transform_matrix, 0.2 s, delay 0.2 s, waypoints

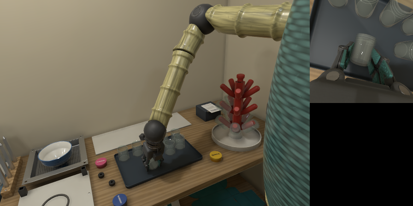R 661 -8 33, 33 -10 -94, -30 -96 0, 50. Camera 72 430 673, 70 -58 -42, -67 -74 -9
matrix: 0.898 -0.296 0.327 0.661 -0.278 -0.955 -0.101 -0.008 0.342 0.000 -0.940 0.033; gripper: 0.050

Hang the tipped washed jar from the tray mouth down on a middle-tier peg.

matrix: 0.899 -0.297 0.323 0.660 -0.279 -0.955 -0.101 -0.009 0.338 0.001 -0.941 0.040; gripper: 0.041
